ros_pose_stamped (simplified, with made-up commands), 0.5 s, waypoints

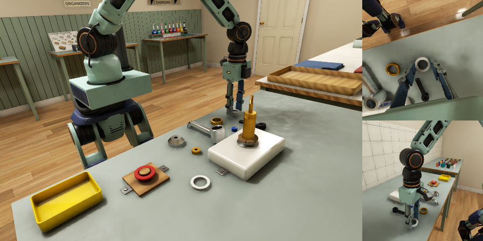R 400 349 35, 0 0 -100, 0 100 0, 47. Base. Camera 862 -307 374, -70 57 -44, 65 75 -6
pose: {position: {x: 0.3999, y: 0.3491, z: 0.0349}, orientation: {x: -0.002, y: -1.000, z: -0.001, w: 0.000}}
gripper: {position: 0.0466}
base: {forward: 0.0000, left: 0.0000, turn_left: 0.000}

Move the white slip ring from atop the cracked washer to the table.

pose: {position: {x: 0.3997, y: 0.3501, z: 0.0214}, orientation: {x: -0.002, y: -1.000, z: -0.003, w: -0.002}}
gripper: {position: 0.0618}
